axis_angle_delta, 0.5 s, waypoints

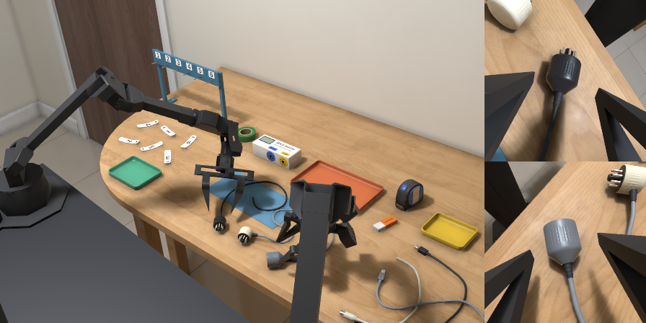R 404 -97 47, -38 54 -75, 64 74 21, 56. L 413 134 42, -56 -35 -75, -70 69 20, 54. Camera -359 -907 1051, 53 64 -56, 73 -68 -8

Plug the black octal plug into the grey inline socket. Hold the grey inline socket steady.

right position: -0.1 0.7 -2.8; rotation: 0.62 0.78 -0.08 1.5; gripper: 4.5
left position: -0.8 -0.5 -2.5; rotation: 0.49 -0.68 -0.55 1.1; gripper: 4.2
